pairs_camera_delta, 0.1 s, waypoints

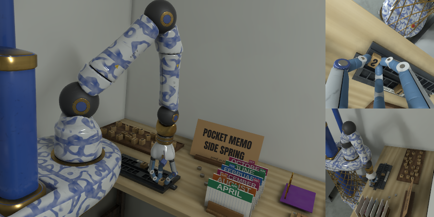R -12 257 1090, -12 94 32, -86 -26 44, 15, tips 0 -29 146, 8 3 146, -9 3 146. Base. Camera 611, 10 -95 -30

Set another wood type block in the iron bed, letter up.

position x=+0 y=+0 z=+0 rotation rx=-0.8 ry=+0.1 rz=-0.3 grip=+2 thumb thumb_x=+0 thumb_y=-9 thumb_z=+0 index index_x=-1 index_y=+0 index_z=+0 middle middle_x=+0 middle_y=+0 middle_z=+1 | base forward=+0 left=+0 turn_left=+0.0
